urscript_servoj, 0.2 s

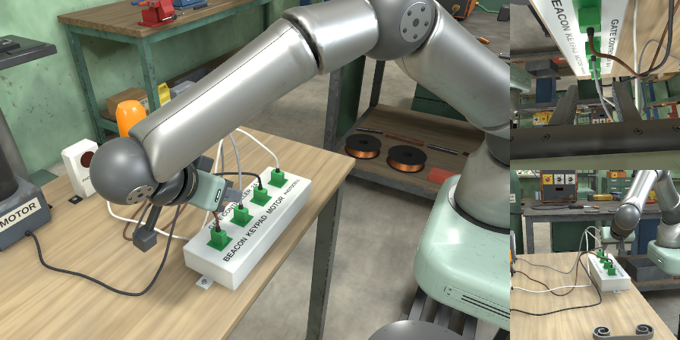R joints -49 50 7 68 -33 106 148, 440 344 152, 2 -77 -64, 100 2 1, 43. Torso joints 497. Base. Camera 119 736 535, 45 -69 -56, -84 -54 -2
servoj([-0.8516, 0.8661, 0.1163, 1.1838, -0.5827, 1.8428, 2.5826])
rq_move(156)
set_torso([0.497])
set_base([0.000, 0.000, 0.0000])

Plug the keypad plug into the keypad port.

servoj([-0.9004, 0.8502, 0.0459, 1.1014, -0.5560, 1.9151, 2.5113])
